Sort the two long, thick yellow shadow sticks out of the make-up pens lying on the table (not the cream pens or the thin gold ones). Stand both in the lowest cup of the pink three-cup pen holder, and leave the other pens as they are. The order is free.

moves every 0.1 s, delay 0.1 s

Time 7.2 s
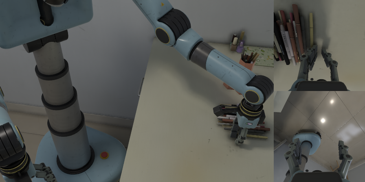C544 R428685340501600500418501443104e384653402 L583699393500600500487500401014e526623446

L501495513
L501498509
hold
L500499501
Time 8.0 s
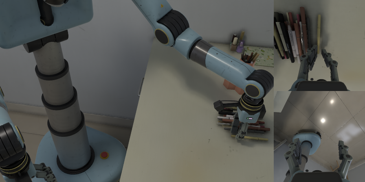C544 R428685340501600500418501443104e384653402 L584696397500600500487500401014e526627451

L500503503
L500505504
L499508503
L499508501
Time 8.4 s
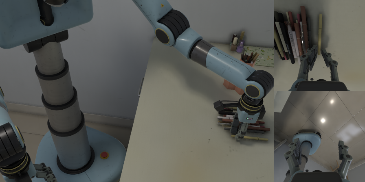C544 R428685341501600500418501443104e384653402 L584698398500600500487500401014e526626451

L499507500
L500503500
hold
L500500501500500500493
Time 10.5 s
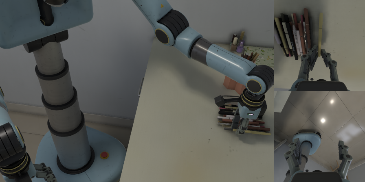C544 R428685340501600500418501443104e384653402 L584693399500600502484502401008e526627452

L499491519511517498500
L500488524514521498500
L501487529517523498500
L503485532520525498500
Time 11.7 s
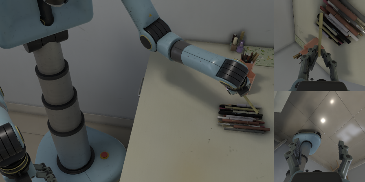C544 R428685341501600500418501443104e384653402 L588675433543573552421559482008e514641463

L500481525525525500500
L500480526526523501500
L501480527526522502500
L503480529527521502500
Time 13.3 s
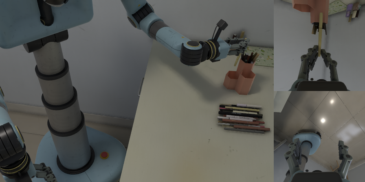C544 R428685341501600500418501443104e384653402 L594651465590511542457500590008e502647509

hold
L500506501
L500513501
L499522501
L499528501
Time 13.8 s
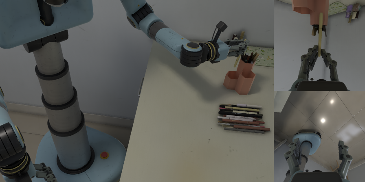C544 R428685341501600500418501443104e384653402 L594653465590511543457500590008e502647508

L498534501
L497535501
L497532501
L498527500499500501500
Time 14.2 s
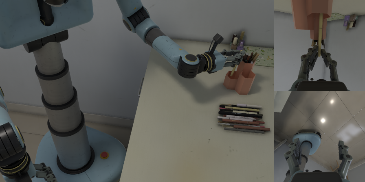C544 R428685341501600500418501443104e384653402 L594666465590511543457500590008e497649505

L499519500
L500512500500500501508
L500505500
hold
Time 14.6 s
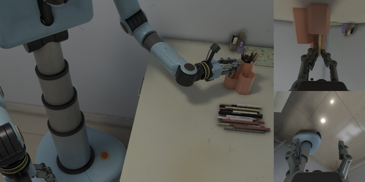C544 R428685341501600500418501443104e384653402 L593675465590512543457500590011e495651503

hold
hold
hold
hold
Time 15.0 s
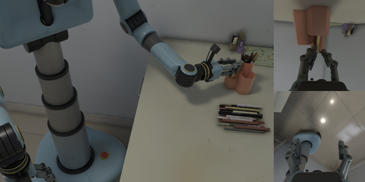C544 R428685341501600500418501443104e384653402 L593675465590512543457500590017e495651502

hold
hold
hold
hold
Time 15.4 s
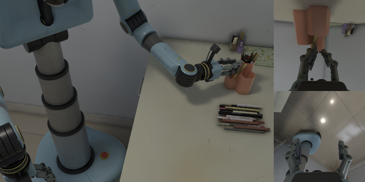C544 R428685341501600500418501443104e384653402 L593675465590512543457500590017e495651503

L496497499
L493493497
L488488495
L486487494499499500500
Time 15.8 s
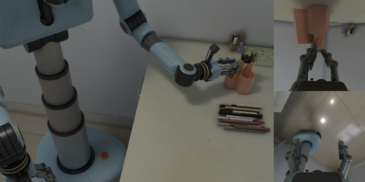C544 R428685341501600500418501443104e384653402 L592674465590512543457500590017e494651503

L489493493493495499500
L495501493487490499500
L498506492481485499500
L497508491478483499500
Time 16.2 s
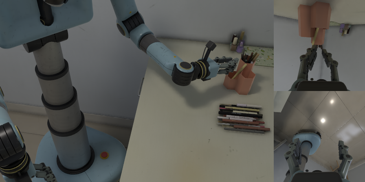C544 R428685341501600500418501443104e384653402 L588671462587515547451508587017e493652499

L496508489475482500500
L496509489472482501497
L497510490471482502500
L498511491471483504500
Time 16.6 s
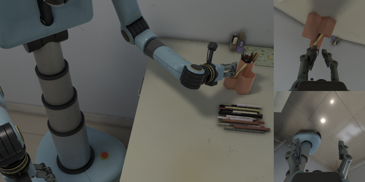C544 R428685340501600500418501443104e384653402 L587674458574534559432534565014e497652488

L499510492471484505500
L499509491470484506500
L499509490471484508500
L499509489472483510500
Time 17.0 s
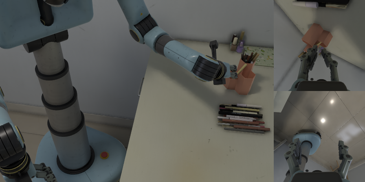C544 R428685341501600500418501443104e384653402 L586679454557561554419550530014e506648487

L498509489473482512500
L498508488475480513500
L498507488478477513500
L499506487481474512500
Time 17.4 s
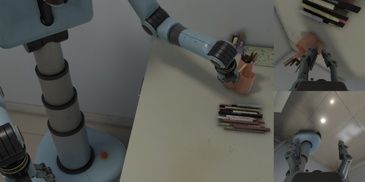C544 R428685341501600500418501443104e384653402 L585683449534586539409541490014e518642490

L500506487484472511500
L501507487486471510500
L500509486488469507500
L500510484490468505500
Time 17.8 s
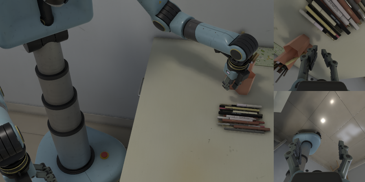C544 R428685340501600500418501443104e384653402 L585686444508596525416520449014e527636487

L499511483492468502500
L499511482494468499500
L498511483495470496500
L498510485495473495500
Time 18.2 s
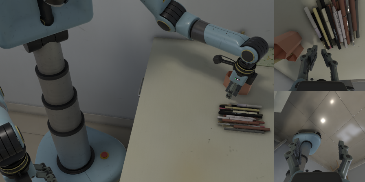C544 R428685341501600500418501443104e384653402 L585690437495599514447509416014e529634483

L498508488496478494500
L498506490496482494500
L498504493497487495500
L499502495498492497500
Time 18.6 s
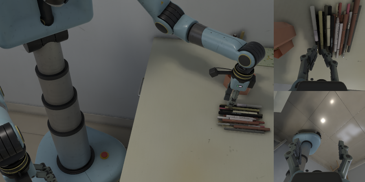C544 R428685341501600500418501443104e384653402 L584694432498600507478507403014e527636482

L500500497499496498500
hold
hold
L499500500
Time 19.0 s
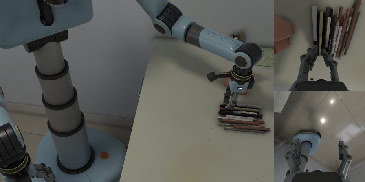C544 R428685340501600500418501443104e384653402 L584694430501600506486506401014e526636482

L499502499500499501500
L498504498499498501500
L498505498499498500500
L499505499
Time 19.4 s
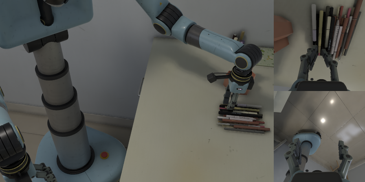C544 R428685340501600500418501443104e384653402 L583695430500600505488505401014e526636482

L500504500
L500503500
hold
L500501500
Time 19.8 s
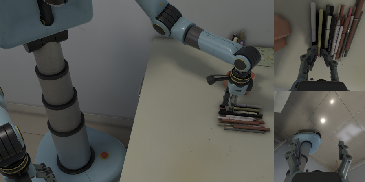C544 R428685340501600500418501443104e384653402 L583697429500600505488505401014e525637482

L500501500
L500502500
hold
L500502501
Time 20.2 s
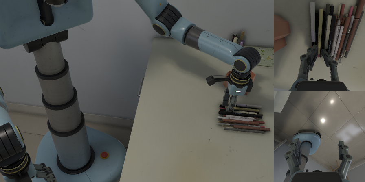C544 R428685340501600500418501443104e384653402 L583698429500600505488505401014e525637481

L500500500
hold
hold
hold
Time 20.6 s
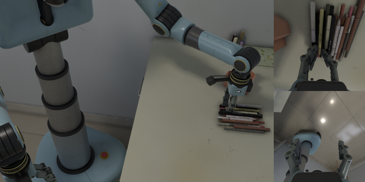C544 R428685341501600500418501443104e384653402 L583698429500600505488505401014e525637481

hold
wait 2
L500500501500500500493
hold
hold
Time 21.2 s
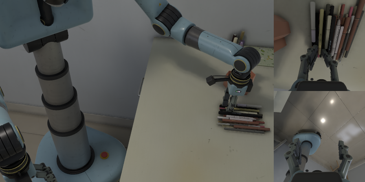C544 R428685340501600500418501443104e384653402 L583698430500600505488505401011e525637481

hold
hold
L500496500500500500497
L499491500
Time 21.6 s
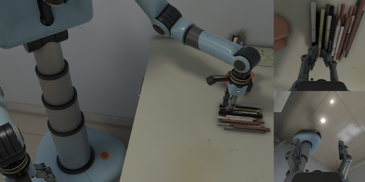C544 R428685340501600500418501443104e384653402 L583698429500600505488505401007e525637481

L500485501501500500505
L500480500
L500485500500500500500
hold
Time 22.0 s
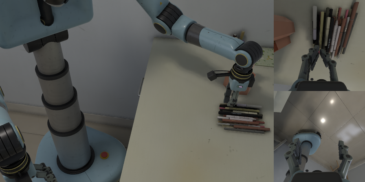C544 R428685341501600500418501443104e384653402 L583691430501600505488505401003e526636482

hold
hold
L509500501500500499522
L520500501499500498500
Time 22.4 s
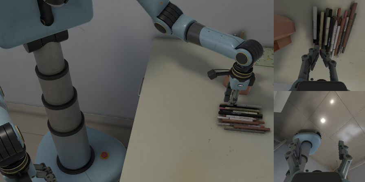C544 R428685341501600500418501443104e384653402 L584691430501600505488505401003e527636483

L532499502498500496500
L539499502497501495500
L545499502496501493500
L547500501496501492500
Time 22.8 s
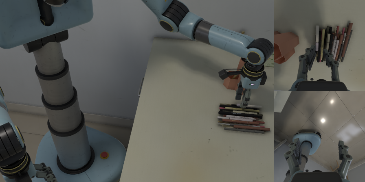C544 R428685341501600500418501443104e384653402 L597691430505600502487503401025e531632480

L542503501497501493500
L534505501498501495500
L524508500499500497500
L516508499
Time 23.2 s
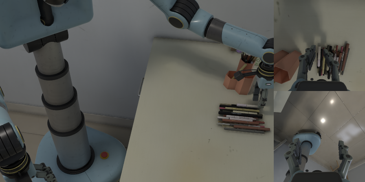C544 R428685340501600500418501443104e384653402 L613693431513599498486500401025e537624473

L507506498
hold
hold
hold
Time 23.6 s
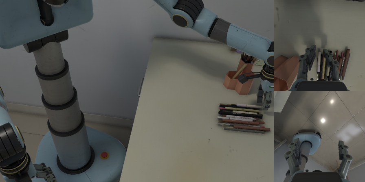C544 R428685341501600500418501443104e384653402 L616695430514599498487500401025e540620468

L499503499
L499506498
L499506498
L499504499
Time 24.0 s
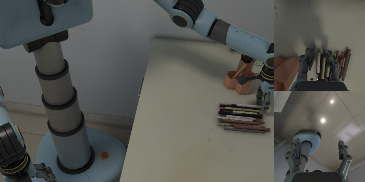C544 R428685341501600500418501443104e384653402 L615697430514599498487500401025e539620467

L495502500
L489501502
L483500503
L478500504
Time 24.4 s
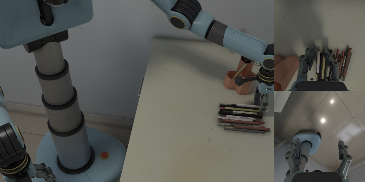C544 R428685340501600500418501443104e384653402 L613698430514599498487500401025e538622469

L476500503
L476500503
L480500503
L484500503500500500500
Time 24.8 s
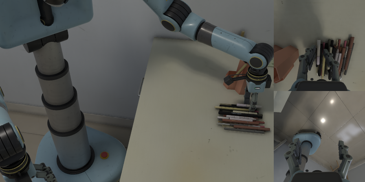C544 R428685340501600500418501443104e384653402 L603698431514599498487500401025e532631478

L491498502
L495495501
L495490500
L490487500500500501489
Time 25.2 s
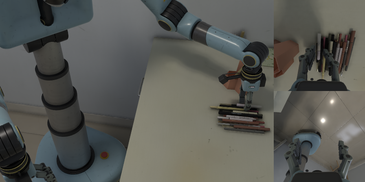C544 R428685340501600500418501443104e384653402 L600696432514599498487500401025e530633483

L479490500500500502500
L467495499501500504500
L457499498501500507500
L452501497501500508500
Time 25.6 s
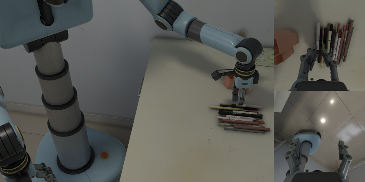C544 R428685341501600500418501443104e384653402 L590693431511599499487500401014e528635487

L455503499501500508500
L461504500501500507500
L471504501500500505500
L479504501
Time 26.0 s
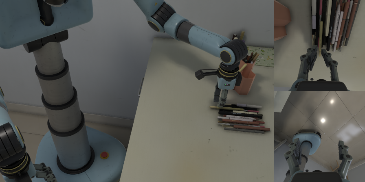C544 R428685341501600500418501443104e384653402 L573694431502600500487500401014e522640492

L489502501
hold
L500500500
hold
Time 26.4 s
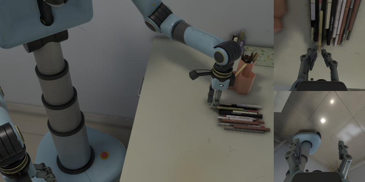C544 R428685341501600500418501443104e384653402 L569695431501600500487500401014e519641494

hold
L499502500
L499505499501500501500
L499509499
L499509499
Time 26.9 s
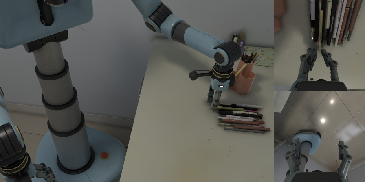C544 R428685341501600500418501443104e384653402 L569696431500600500487500401014e519641493

L499508500
L500505501
hold
hold
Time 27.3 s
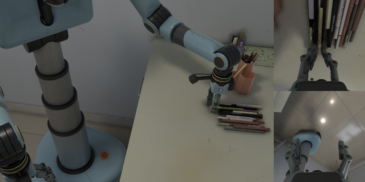C544 R428685341501600500418501443104e384653402 L569699431500600500487500401014e518642492

hold
L500500500500500500493
hold
hold
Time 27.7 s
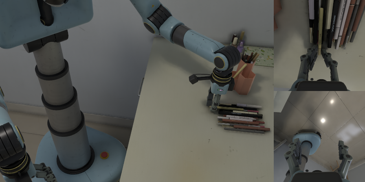C544 R428685341501600500418501443104e384653402 L569699431500600501487500401010e518642492

hold
hold
L499499500500500500497
L499497500
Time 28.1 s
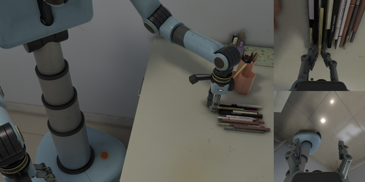C544 R428685341501600500418501443104e384653402 L569699431500600501487500401008e518642492

L500493500
L500487501
L500480501
L500481500
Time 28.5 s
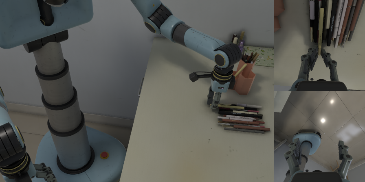C544 R428685340501600500418501443104e384653402 L569696431500600501487500401008e519642492

L500489500
L500497500
hold
hold
L501498503501504498500
